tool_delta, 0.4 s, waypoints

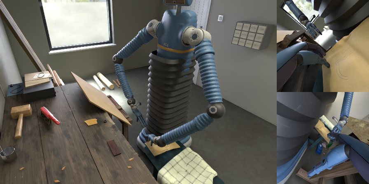R 30 1159 1450, 14 98 -16, 49 -21 -85, 116, tips 16 -20 141, 26 152 119, 4 172 118, -17 156 119. L 128 1190 1190, -14 95 26, 46 30 -83, 33, tips 15 -34 144, 23 -82 142, 6 -81 142, -10 -82 138. Camera 1569, 0 48 88, 100 -1 0

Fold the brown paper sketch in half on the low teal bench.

R500500500t500500500i500500500m500500500r500499500 L502503500489500500501t500501500i500500500m500501500r500500500
